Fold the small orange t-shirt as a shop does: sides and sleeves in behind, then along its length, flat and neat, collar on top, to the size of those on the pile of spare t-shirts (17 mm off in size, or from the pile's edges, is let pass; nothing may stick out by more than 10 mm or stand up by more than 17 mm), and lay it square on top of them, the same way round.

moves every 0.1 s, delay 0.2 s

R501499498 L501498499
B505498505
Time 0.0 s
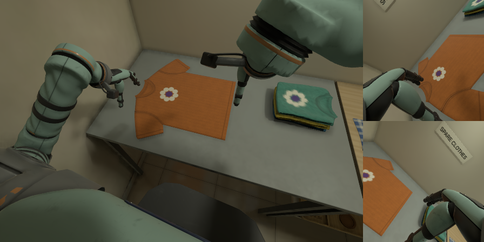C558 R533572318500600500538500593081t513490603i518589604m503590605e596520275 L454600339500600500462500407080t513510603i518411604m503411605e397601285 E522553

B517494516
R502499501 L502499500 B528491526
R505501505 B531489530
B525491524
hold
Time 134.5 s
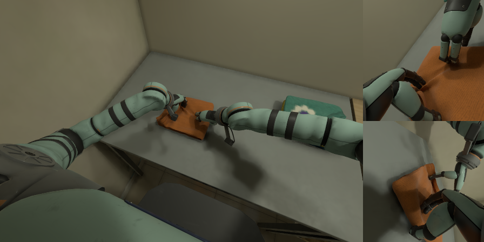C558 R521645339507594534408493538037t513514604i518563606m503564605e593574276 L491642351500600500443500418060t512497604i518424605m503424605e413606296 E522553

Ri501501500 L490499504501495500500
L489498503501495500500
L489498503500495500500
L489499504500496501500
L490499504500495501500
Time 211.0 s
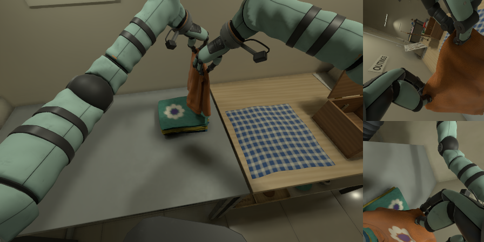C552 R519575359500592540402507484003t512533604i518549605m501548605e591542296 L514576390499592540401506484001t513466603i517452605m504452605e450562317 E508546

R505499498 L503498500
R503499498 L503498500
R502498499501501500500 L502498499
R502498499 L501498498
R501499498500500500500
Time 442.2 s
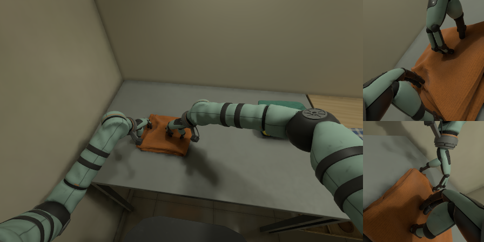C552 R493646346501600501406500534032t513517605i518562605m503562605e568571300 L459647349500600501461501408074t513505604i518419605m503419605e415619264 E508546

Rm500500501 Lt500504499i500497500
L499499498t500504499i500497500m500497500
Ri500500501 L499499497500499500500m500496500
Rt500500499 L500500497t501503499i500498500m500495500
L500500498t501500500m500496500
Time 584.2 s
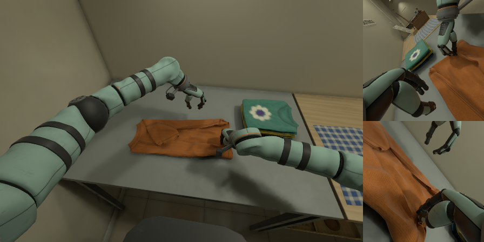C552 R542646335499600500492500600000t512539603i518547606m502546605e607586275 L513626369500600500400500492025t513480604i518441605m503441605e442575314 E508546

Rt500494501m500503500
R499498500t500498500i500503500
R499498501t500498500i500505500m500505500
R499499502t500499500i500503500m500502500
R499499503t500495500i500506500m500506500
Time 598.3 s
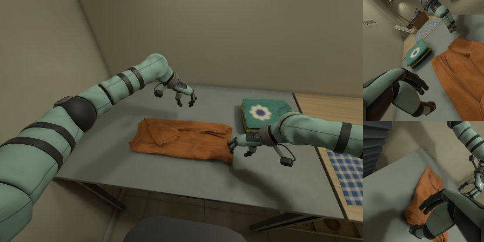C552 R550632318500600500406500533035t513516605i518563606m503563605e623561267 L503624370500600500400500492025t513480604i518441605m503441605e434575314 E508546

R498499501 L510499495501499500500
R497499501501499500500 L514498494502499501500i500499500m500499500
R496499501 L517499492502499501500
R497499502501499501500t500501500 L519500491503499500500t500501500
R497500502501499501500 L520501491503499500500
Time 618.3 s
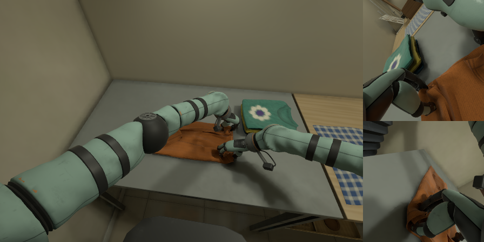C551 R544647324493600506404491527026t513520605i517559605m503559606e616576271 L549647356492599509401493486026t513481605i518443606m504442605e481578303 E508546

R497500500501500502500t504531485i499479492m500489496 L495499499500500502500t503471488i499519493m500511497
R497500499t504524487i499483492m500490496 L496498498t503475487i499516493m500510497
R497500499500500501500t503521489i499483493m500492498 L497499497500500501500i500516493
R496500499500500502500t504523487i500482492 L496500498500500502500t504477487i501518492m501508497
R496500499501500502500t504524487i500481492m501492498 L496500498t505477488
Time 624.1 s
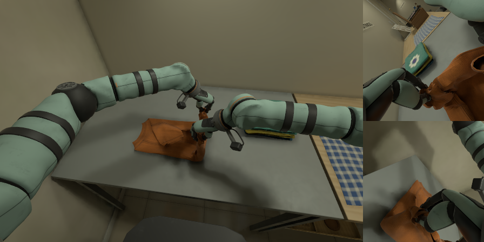C552 R513620327498600509404496527000t514535602i518548605m505547605e602563289 L519620360498600508401499489000t513463603i519455606m502459603e436566316 E508546

R484484501 L484484502
R483483501501500500500 L484483502
R483482501 L484483501499501500500
R484484501501500499500 L484484501
R483488501 L483489502
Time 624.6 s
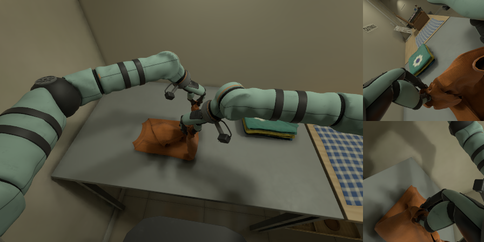C552 R504612328499600509404496528000t514535602i518548605m505547605e595558293 L510612361498600507400499491000t513463603i519455606m502459603e428562316 E508546

R482493502 L483494501499501500500
R482500502501501500500 L482500501
R482506501 L482506502
R482510502 L482510502499501500500
R482511502501500499500 L483511502
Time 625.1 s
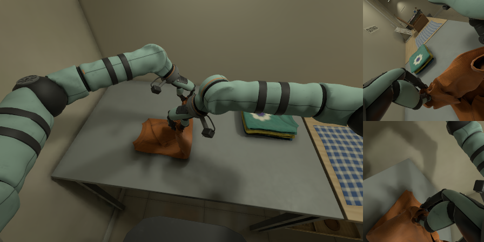C552 R495610330500599510404497529000t514535602i518548605m505547605e586557298 L501611363499600506400499492000t513463603i519455606m502459603e422562315 E508546

R483511501 L483511502
R484511501 L484512501499500500500
R484512501501501500500 L485513501
R485513501502501500500 L486513501500501500500
R486514501 L486513501500501500500
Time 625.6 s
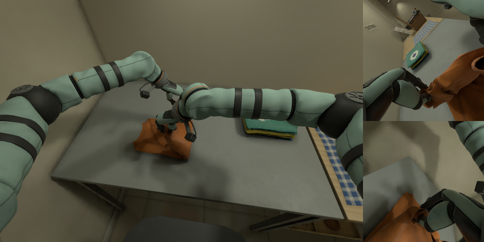C552 R485618331502599511404498529000t514535603i518548605m505547605e576562300 L492618364499600504400499493000t513463603i519455606m502459603e417567312 E508546

R486514501501500500500 L486513501
R486513501 L486513501499500500500
R485513500501500500500 L486513501499501500500
R486514500 L486514501
R487514501501500499500 L487514501
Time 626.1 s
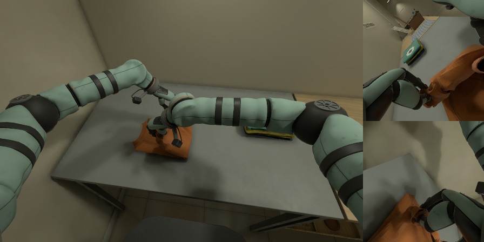C552 R477626333502599512404498529000t514535603i518548605m505547605e567568300 L484627365500600503400500494000t513463603i519455606m502459603e415571310 E508546

R487514501 L488514501500500500500
R487514501501501500500 L488514501499501500500
R488514501502501500500 L488515501
R489515501 L490515500
R490515500501500499500 L490515500500501500500e504506500
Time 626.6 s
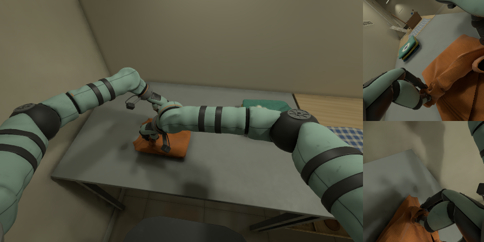C552 R469635334503599513405499530000t514535603i518548605m505547605e558573299 L476636367500600502400500495000t513463603i519455606m502459603e414576308 E508546

R490514500 L491513501499501500500
R492511500501500500500 L493511501499501500500
R494508500502501500500 L494509500
R496506500 L496506499
R497503499 L498503499
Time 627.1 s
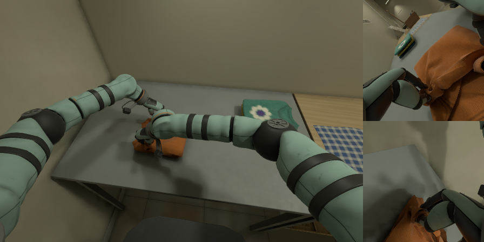C552 R464643335505599515405500530000t514535603i518548605m505547605e550578297 L472643367500600500400500497000t513463603i519455606m502459603e416580307 E508546

R499501499 L499500499500501500500
L500499499
hold
hold
hold
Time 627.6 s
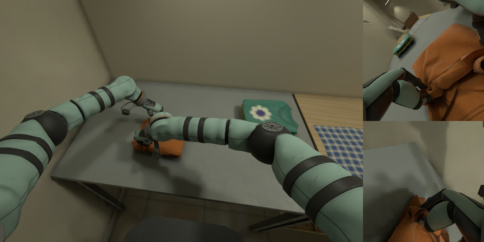C552 R463644335505599515405500531000t514535603i518548605m505547605e548579296 L471645368501600500400501498000t513463603i519455606m502459603e417580307 E508546

hold
R502498499
R503498498 L502499498
hold
L501498499
R501499499500500499500
hold
R501498499
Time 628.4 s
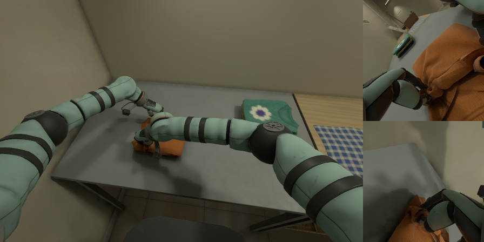C552 R464644335505599515405500531000t514535603i518548605m505547605e549579296 L471645368501600500400501498000t513463603i519455606m502459603e417580307 E508546

R500498499t503527485i498478489m500490495 Lt504472484i497523488m502508496
R499498499t501515494i499487495m499495498 L499499498t502484493i498514494m502503499
R498498499t499498501i499499499m499502500 L498498498t500503500i499498498m501494501
R498499500t499495502i500501500m499502500 L498498499t499507502i499496500m501493502
R498499500t499489501i499506500m499507500 L498498499t498509501i498495499m501491501
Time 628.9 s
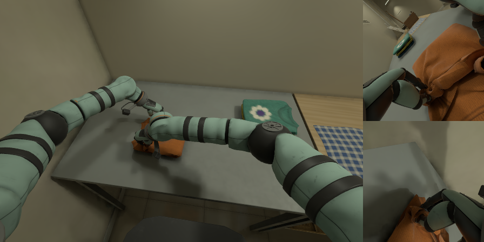C552 R463644335506599515405501531001t514535603i518548605m504547605e548578296 L471645367501600500400501498000t514464603i520455606m502458604e416580307 E508546

R498498499t499491501i500505500m500504500 L498498499t499510501i498494499m502491501
R499498499t499489500i500506500m500505500 L498498499499499501500i498493499m502490500
R499498500t500497500i500502500m500502500 L498498499i498493499m502491500
R498498500t500495500i500505500m500505500 L499498498500500500500t500504500i499492500m501491500
R498499499i500504500m500505500 L498498498t501506500i499491500m501491500
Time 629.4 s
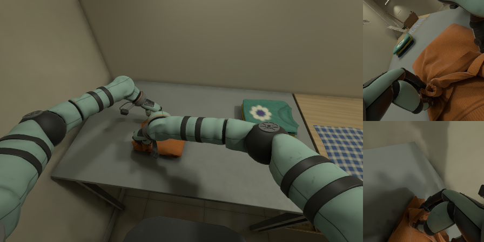C552 R462644335506599515405501531018t512523604i518554605m504554605e546578296 L469645368500600499400500497016t512474604i517446604m504446605e416580307 E508546

R497499499 L497498499i500493500m501492500
R496498499 L496498499i500496500
R496498499 L496498499t500501500m500498501
R496498499 L496498499i500501501m500501501
R495498499 L495498499i500503501m499502501
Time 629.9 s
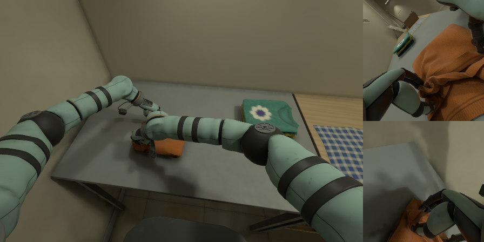C552 R460644336506599515405501531026t512520604i518558605m503559605e544579295 L467645368500600499400500497032t513480604i517436604m505435605e415580306 E508546

R495498500 L495498499m500503500
R497498499 L496498499i500504500m500504500
Li500504500
Lm500503500
Li500502500m500503500
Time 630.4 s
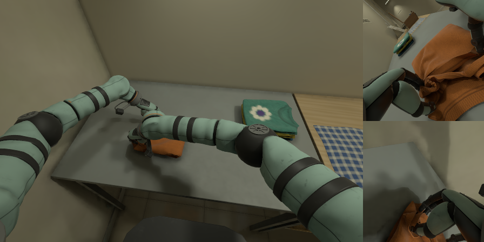C552 R457644336506599515405501531027t512520604i518558605m503559605e541579294 L464644368500600500400500498028t513480604i518439605m504439605e414580306 E508546

R501499499 Li500502500
Lm499502500
hold
hold
R500498498 L499498499i500499500m500500499
R498498499 L498499499m500499500
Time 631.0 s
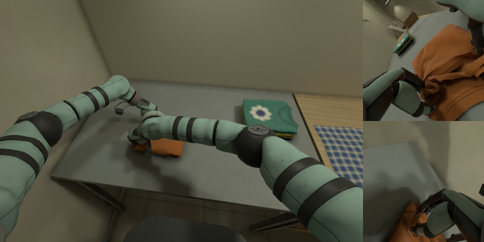C552 R457644336506599515405501531027t512520604i518558605m503559605e541579294 L464644368500600499400500497025t513480604i518443605m503442606e414580306 E508546

R495499499 L496499499
R493500499499499501500 L493499500i500499500
R491500498e486498497 L491499501
R490500499e484495497 L490499501
R489499499501501501500e484497495 L489499501501500501500
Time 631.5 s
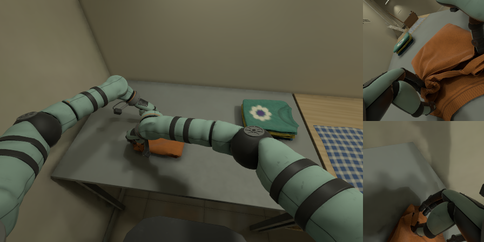C552 R454645336505599514405500530027t512519604i518558605m503559605e536578293 L462645368500600500400500497026t513480604i518441606m503441606e413580306 E508546

R489499498502501502500e485498494 L489499501
R489498498502501502500e486499494 L490499501
R491498498502501502500t501500500i500501500 L491499501500500500500t500501500
R495497499502501502500 L494497501
R498495499m500501500 L497494500i500499500m501499500
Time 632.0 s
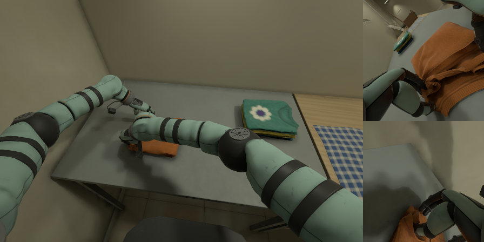C552 R448645337503599516405498531027t512519604i518559605m503559605e529577291 L456645370500600500400500497026t513480604i518441605m503441606e412580305 E508546

R499492498501501501500 L498491499
R500489497501501501500t501499500i500501500 L498489499t500501500
R501487498501501501500t500499500 L498487498i500499500
R501485498500501502500m500501500 L499485498m500499499
R501485498 L500486499
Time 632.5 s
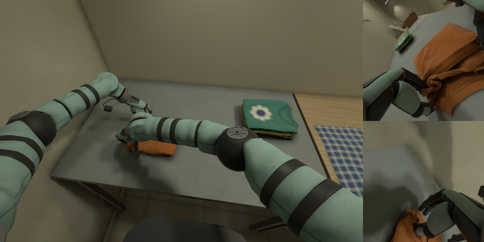C552 R446642336501598518406495532028t513519604i518560605m503560605e530575292 L453642370500600500400500497028t513481604i518440606m504440606e410578305 E508546

R501487498 L501487499
R502490499 L501490498m499499500
R501493498 L501492498
R501496498
L500497499m500501500
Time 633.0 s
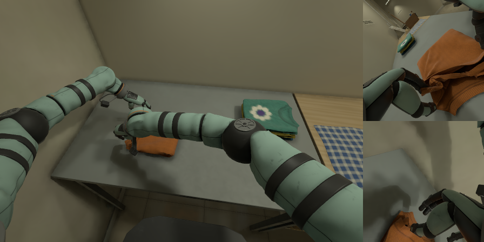C552 R446636336500598518406494533029t513518604i518560605m503561605e533572294 L453636370500600500400500497029t513481604i518440606m503439605e408575305 E508546

R501498498501500501500
L501498499
R501498498500500500500
hold
hold
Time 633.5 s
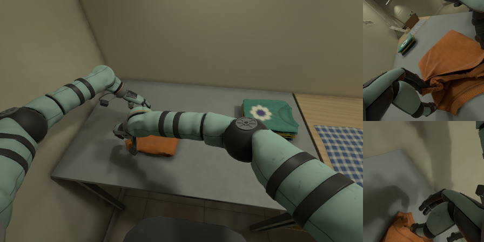C552 R446636336499598518406493533030t513518604i518560605m503561605e533572294 L453636370500600500400500497029t513481604i518440606m503440605e408575305 E508546

L499499498t500503500i500498500m500498500
L498500499i500497500m500497500
L497500499t500505500i500495500m500495500
L498500499t500502500i500498500m500498500
L497500499t500505500i500495500m500495500
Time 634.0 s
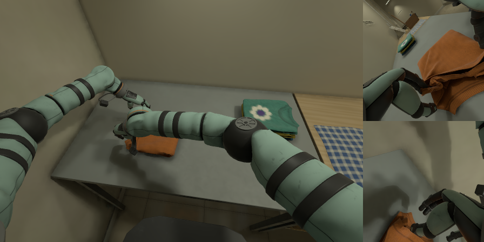C552 R446636336499598518406493533030t513518604i518560605m503561605e533572294 L452636370500600500400500497033t513484604i518438606m503437605e408576305 E508546

L497500499t500503500i500498500m500498500
L497501499t500506500i500495500m501495500
L498501499t500502500i500498500m501499500
L498500499t500506500i500494500m500495500
L497500499t500502500i500498500m500498500
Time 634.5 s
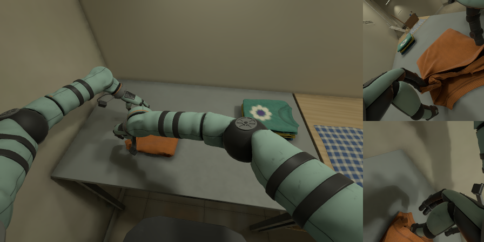C552 R446636336499598518406493533030t513518604i518560605m503561605e533572294 L450637371500600500400500497044t512489604i518432606m503432605e408576305 E508546

L497501498t500506500i500494500m500494500
L497501498t500502500i500498500m500498500
L497500499t500506500i500494500m500494500
L498500499t500503500i500498500m500498500
L498500499t500507500i500494500m500494500
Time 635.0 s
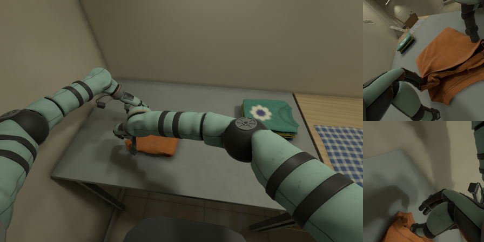C552 R446636336499598518406493533030t513518604i518560605m503561605e533572294 L448639371500600500400500497055t512494604i518427606m503427605e408577304 E508546

L497500499t500503500i500498500m500498500
L497500499t500506500i500494500m500494500
L498500499t500503500i500497499m500497500
L498500499t500506500i499494500m500494500
L497500499t501503500i499497500m500497500
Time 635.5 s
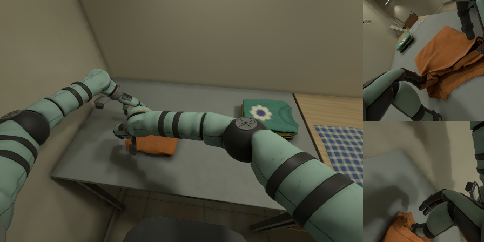C552 R446636336499598518406493533030t513518604i518560605m503561605e533572294 L446640371500600500400500498069t512501604i518420606m503420605e409577304 E508546

L497500498t501505499i500495499m500494500
L498500498m500497500
L498500499t500505499i500495499m500495500
L498500499
L499499499
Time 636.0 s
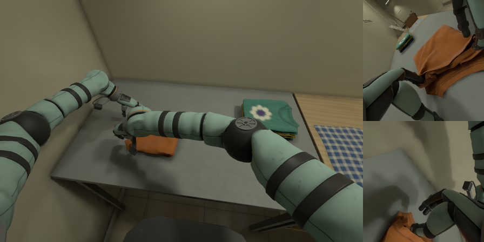C552 R446636336499598518406493533030t513518604i518560605m503561605e533572294 L445641371500600500400500497080t513508604i518414605m503413605e409578304 E508546

L500498499500500500500
hold
L501498498
hold
hold
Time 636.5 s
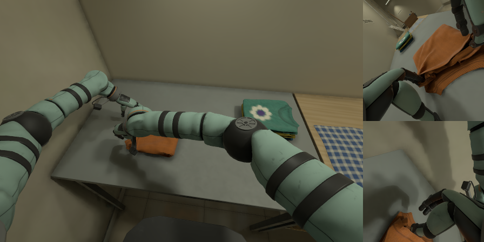C552 R446636336499598518406493533030t513518604i518560605m503561605e533572294 L444642371500600500400500498080t513511603i518411604m503411605e409578304 E508546

hold
Li499500500m500505500
Li498500500m500522496
Li496500500m501547477
Li496500500m502546464
Lm502529465
hold
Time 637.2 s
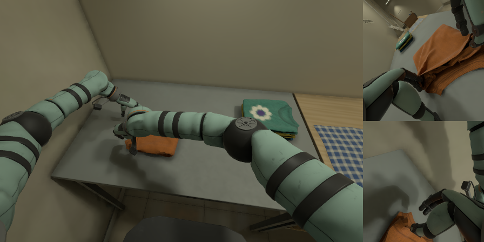C552 R446636336499598518406493533030t513518604i518560605m503561605e533572294 L444642371500600500400500498066t513511603i514411604m504454587e409578304 E508546

hold
Lm500501495
hold
hold
L498497499
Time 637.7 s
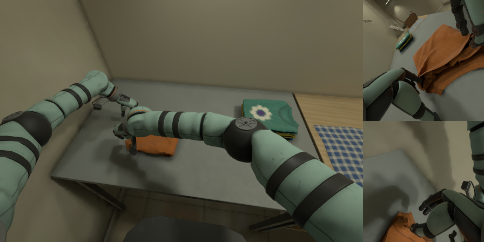C552 R446636336499598518406493533030t513518604i518560605m503561605e533572294 L444642371500600500400500498060t513511603i513412604m505463564e409578304 E508546

L495495500
L492493500
L491491500
L494488499
L499485499e498491502
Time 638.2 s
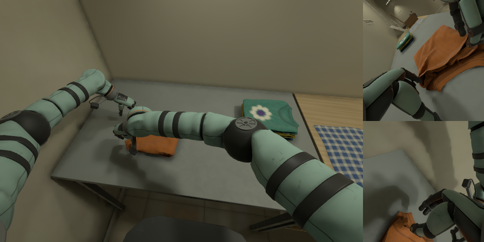C552 R446636336499598518406493533030t513518604i518560605m503561605e533572294 L440640372500600500400500498060t513511603i513412604m505464563e408577304 E508546

L501483499e498490503
L502482499
L502484498
L502486498
L502489499
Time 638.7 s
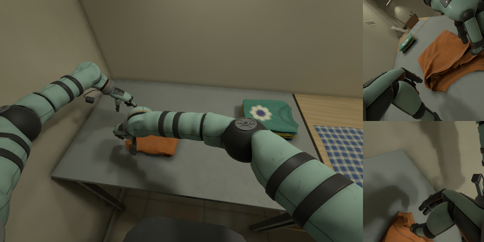C552 R446636336499598518406493533030t513518604i518560605m503561605e533572294 L440632372500600500400500497060t513511603i513412604m505464563e405572304 E508546

L501492499
L501495498
hold
hold
hold
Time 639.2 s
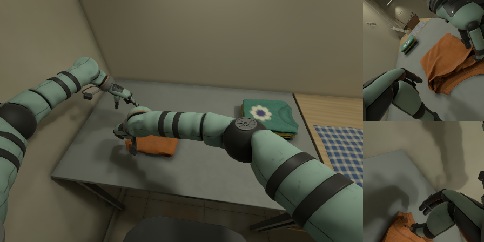C552 R446636336499598518406493533030t513518604i518560605m503561605e533572294 L441629372500600500400500498060t513511603i513412604m505464563e404571304 E508546

Li501499500m500500503
Li502499500m499496518
Li504499500m498477536
Li504499500m498456538
Lm499455525
hold
Lm500482500
hold
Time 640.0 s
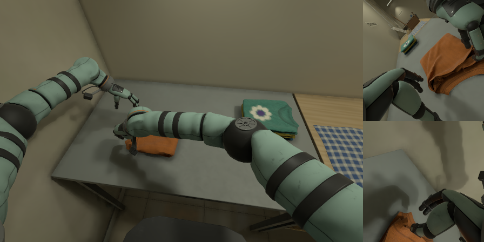C552 R446636336499598518406493533030t513518604i518560605m503561605e533572294 L441629372500600500400500498080t513511603i518411604m503422606e404571304 E508546

Lt500499500i500501500m500496499
R502498498 L503498498500500499500
R502498498500500499500t500499500i500501500m500501500 L506498498t500498501i500502501m500503500
R502498498500500498500 L509498497t500497501i500503501m500504500
R502498498499501498500t500498500i500502500 L511499497500500499500t500493501i500506501
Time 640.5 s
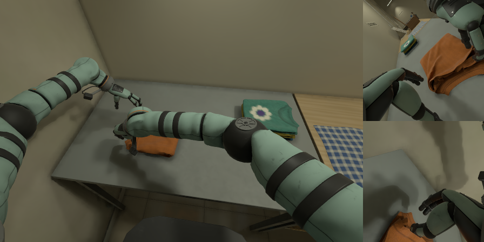C552 R446636336499598518406493533030t513518604i518560605m503561605e533572294 L441629372501600500400501498080t513510603i518412604m503411605e405571304 E508546

R503498498499501497500i500501500m500501500 L513500497500500498500i500506500m500506500
R503498498499501497500t500498500i500501500m500501500 L514500496500499498500t500494500i500505500m500506500
R503498497499501497500i500501500 L514500496500499498500t500495500i500504500m500506500
R503498497499500496500m500501500 L512501496501500498500t500495500i500505500m500507500
R503498498499500496500t500499500i500501500m500501500 L511502496501500498500t500494500i500505500
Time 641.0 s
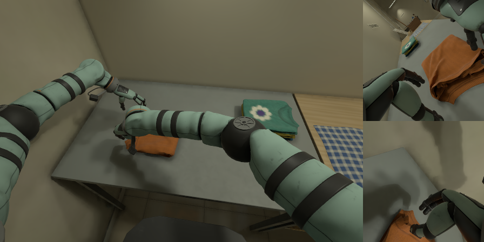C552 R447636336504599516406499535033t513516604i518562605m503562605e531571294 L448630371503600500400503497070t513502604i518420605m503419605e405573304 E508546

R503498497499501497500t500499500i500501500m500502500 L510503497500499498500t500492500i500506500m500507500
R503499497499501497500i500501500m500501500 L509503497500500498500t500495500i500505500
R503500497499501497500t500499500i500501500m500501500 L508504497500500498500t500495500i500507500m500505500
R502502496499501497500t500499500i500501500 L507507496500500497500t500496500i500505500m500505500
R503504496499501496500 L506510496t500496500i500505500m500505500
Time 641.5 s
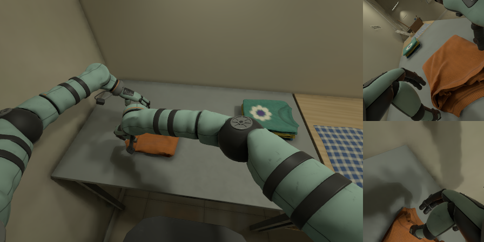C552 R448636335511598514407506535036t513515604i518563605m503564605e529570293 L453632370507600500400507497053t513493604i518427605m503428605e406576304 E508546

R502505497 L504510497500500498500t500496500i500505500m500505500
R501505498 L502510497t500496500i500505500m500505500
R502503498 L502511497t500496500m500504500
R502501499 L502510498t499500500i500501500m501500500
L501505498t500491499i500506499m500503500
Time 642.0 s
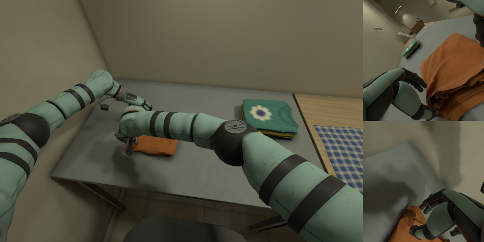C552 R449639334515598512407510536037t512515604i518564605m503564605e527572292 L455639369511599500401511497040t513488604i518435605m503435605e409580303 E508546

R501498498 Lt500499500i500501500m500501500
Lt501493499i500505499m500503499
Lt500502500i500498500m500499500
Lm500499500
R502500499 L501499499
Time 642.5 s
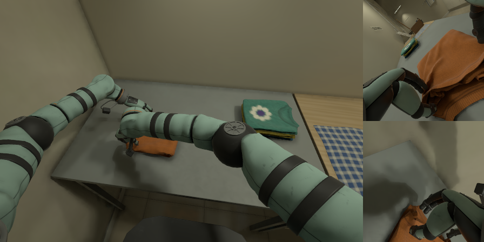C552 R449640335515598513407510536037t512515604i518564605m503564605e527572291 L455641369511599500401511497030t513482604i517440605m504438605e409581303 E508546

R502501499 L501501499
R501501498 L501502499
R501500498 L501502498
L501501498
R501500499
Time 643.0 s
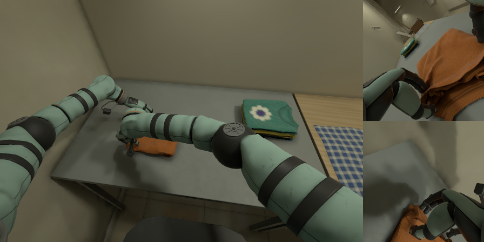C552 R449641335515598513407510536037t512515604i518564605m503564605e527572291 L455643369511599500401511497035t513485604i518437605m504437605e410582303 E508546

L501499499
R502499498 L501500499
R502499498 L501500498
L501500498
R501500498
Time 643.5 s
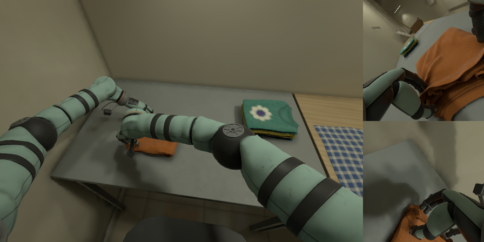C552 R449642335515598513407510536037t512515604i518564605m503564605e527573291 L455644369511599500401511497035t513485604i518437605m504437605e411582303 E508546

L501500499
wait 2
L501498498
hold
R502498498 L501498498
R504498498 L503498498 B500502500
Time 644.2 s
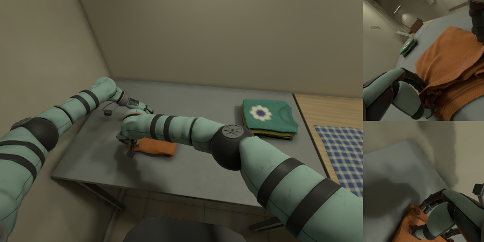C552 R449642335515598513407510536037t512515604i518564605m503564605e526573291 L455644369511599500401511497035t513485604i518437605m504437605e411582303 E508546

R507498498 L507498498 B500506500
R510498498 L509498497 B500509500
R511498498500500499500 L510498497 B500511500
R512498497 L511498497 B500512500
R511498497 L511498497 B500511500
